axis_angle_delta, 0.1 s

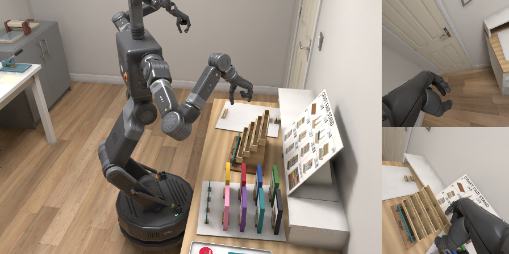R 311 -469 355, 0 -5 -100, 99 -11 1, 40, tips 15 8 124, 15 83 125, 6 44 74, -10 40 66, -21 39 59. L 368 430 361, 0 0 -100, -100 0 0, 16, tips 15 -31 124, 24 -62 126, 6 -63 125, -10 -40 66, -21 -39 60. Base. Camera -343 -1623 1128, 28 77 -57, 94 -35 -1

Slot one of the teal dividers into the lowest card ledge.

right position: -5.0 -3.2 -2.6; rotation: -0.38 0.12 -0.92 6.0; gripper: 2.3; thumb: 0.0 1.3 0.0; index: 0.0 -1.3 0.0; middle: 0.0 0.0 0.0; ring: 0.0 0.0 0.0; little: 0.0 0.0 0.0
left rotation: 0.96 0.16 0.22 0.1; gripper: 1.6; thumb: 0.0 0.0 0.0; ring: 0.0 0.0 0.0; little: 0.0 0.1 0.0
base: 0.0 0.0 0.0
